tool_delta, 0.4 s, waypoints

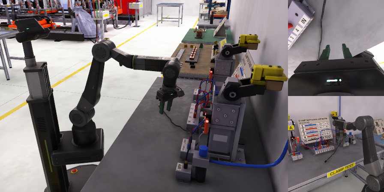R 104 578 1084, -10 99 11, -77 0 -63, 40. Base. Camera 1548, 0 42 91, 100 1 0

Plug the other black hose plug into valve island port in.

R391408545510456527499 B500500500
